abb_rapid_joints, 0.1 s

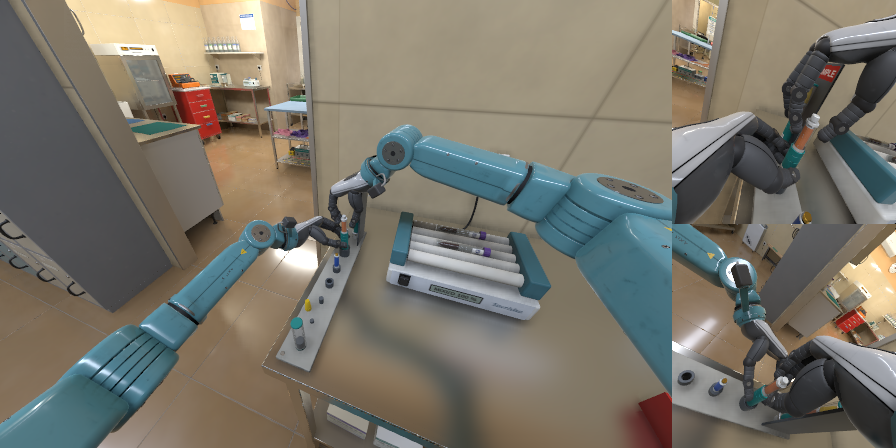R joints 100 33 -83 81 88 -61 3, 618 -117 124, 0 -1 -100, 71 70 -1, 22, tips 15 28 125, 23 65 126, 7 64 125. L joints 64 3 -47 56 -91 42 -160, 620 -113 58, -28 -86 -43, -95 31 0, 15, tips 15 -31 124, 21 -60 125, 4 -61 125. Torso joints 260. Base. Head -10 36. Camera 173 -15 449, 79 -14 -59, -17 -99 0
T_ROB_R: MoveAbsJ [100.3,33.5,-83.2,80.8,87.5,-60.9,2.9], vmax, fine, tool0;
T_ROB_R: g_MoveTo 21.6;
T_ROB_R: Set_thumb [15.1,28.1,124.7];
T_ROB_R: Set_index [23.3,65.3,125.9];
T_ROB_R: Set_middle [7.0,64.3,124.9];
T_ROB_L: MoveAbsJ [64.2,3.4,-47.0,55.6,-91.1,42.2,-160.1], vmax, fine, tool0;
T_ROB_L: g_MoveTo 14.8;
T_ROB_L: Set_thumb [14.9,-30.6,123.8];
T_ROB_L: Set_index [21.3,-59.5,125.4];
T_ROB_L: Set_middle [4.3,-61.2,124.6];
Set_torso [260.0];
Set_base [0.0,0.0,0.0];
Set_head [-9.9,36.5];

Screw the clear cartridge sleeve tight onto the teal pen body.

T_ROB_R: MoveAbsJ [97.1,28.6,-76.6,66.4,102.7,-68.9,-33.4], vmax, fine, tool0;
T_ROB_R: g_MoveTo 19.8;
T_ROB_R: Set_thumb [15.1,31.9,124.7];
T_ROB_R: Set_index [23.9,61.7,125.9];
T_ROB_R: Set_middle [6.5,62.5,125.4];
T_ROB_L: MoveAbsJ [64.2,3.4,-46.9,55.5,-91.1,42.2,-160.2], vmax, fine, tool0;
T_ROB_L: g_MoveTo 0.1;
T_ROB_L: Set_thumb [15.6,-42.6,120.2];
T_ROB_L: Set_index [20.2,-51.1,122.6];
T_ROB_L: Set_middle [3.9,-56.4,123.2];
Set_base [-0.1,0.2,0.0];
